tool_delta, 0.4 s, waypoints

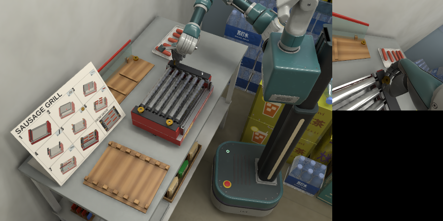R 55 1065 1117, 0 100 0, -19 0 98, 19, tips 14 30 124, 21 65 125, 4 64 125, -13 61 121, -27 63 109. Base. Camera 1196, 1 79 61, 100 -1 0

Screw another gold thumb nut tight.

R499501499499500605485t502516494i499491498m501497499r500501500 B500500500
